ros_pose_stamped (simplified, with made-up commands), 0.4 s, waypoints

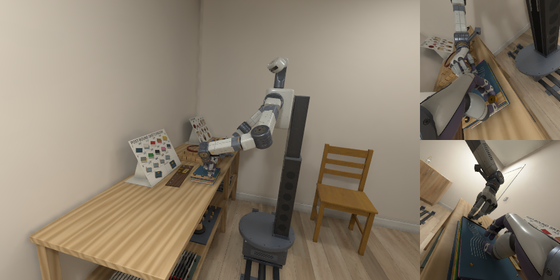R 431 312 50, 13 66 -74, 14 73 67, 9, tips 16 37 122, 24 61 125, 7 61 125, -10 40 66, -21 39 59. L 386 433 56, 1 0 -100, -2 100 0, 13, tips 18 -33 123, 24 -63 125, 5 -59 123, -10 -43 56, -22 -42 50. Base. Camera 41 1584 590, 29 -92 -25, -95 -31 5
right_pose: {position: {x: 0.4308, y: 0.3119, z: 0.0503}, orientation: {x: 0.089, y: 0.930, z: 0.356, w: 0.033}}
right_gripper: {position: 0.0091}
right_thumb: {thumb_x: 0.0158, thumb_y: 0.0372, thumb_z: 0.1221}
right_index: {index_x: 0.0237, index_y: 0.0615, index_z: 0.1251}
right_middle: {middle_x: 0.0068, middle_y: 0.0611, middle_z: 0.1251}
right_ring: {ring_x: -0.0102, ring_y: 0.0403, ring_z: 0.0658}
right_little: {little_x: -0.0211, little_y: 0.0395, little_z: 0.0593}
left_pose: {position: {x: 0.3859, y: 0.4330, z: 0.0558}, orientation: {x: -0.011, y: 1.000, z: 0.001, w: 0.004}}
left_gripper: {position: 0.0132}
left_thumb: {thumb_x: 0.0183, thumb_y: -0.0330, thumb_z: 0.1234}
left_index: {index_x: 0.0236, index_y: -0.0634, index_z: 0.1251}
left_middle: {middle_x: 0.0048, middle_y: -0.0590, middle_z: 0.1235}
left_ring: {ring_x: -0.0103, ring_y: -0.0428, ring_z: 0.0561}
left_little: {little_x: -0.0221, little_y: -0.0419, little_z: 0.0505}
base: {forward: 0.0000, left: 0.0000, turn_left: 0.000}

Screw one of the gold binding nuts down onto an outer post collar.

right_pose: {position: {x: 0.4332, y: 0.3089, z: 0.0363}, orientation: {x: 0.092, y: 0.932, z: 0.347, w: 0.036}}
right_gripper: {position: 0.0425}
right_thumb: {thumb_x: 0.0134, thumb_y: 0.0033, thumb_z: 0.1255}
right_index: {index_x: 0.0237, index_y: 0.0615, index_z: 0.1250}
right_middle: {middle_x: 0.0068, middle_y: 0.0610, middle_z: 0.1251}
right_ring: {ring_x: -0.0103, ring_y: 0.0402, ring_z: 0.0658}
right_little: {little_x: -0.0210, little_y: 0.0396, little_z: 0.0589}
left_pose: {position: {x: 0.3860, y: 0.4326, z: 0.0548}, orientation: {x: 0.080, y: 0.997, z: 0.000, w: -0.003}}
left_gripper: {position: 0.0004}
left_thumb: {thumb_x: 0.0159, thumb_y: -0.0659, thumb_z: 0.1069}
left_index: {index_x: 0.0206, index_y: -0.0441, index_z: 0.1173}
left_middle: {middle_x: 0.0057, middle_y: -0.0479, middle_z: 0.1177}
left_ring: {ring_x: -0.0106, ring_y: -0.0422, ring_z: 0.0556}
left_little: {little_x: -0.0215, little_y: -0.0414, little_z: 0.0508}
base: {forward: 0.0001, left: 0.0000, turn_left: 0.000}
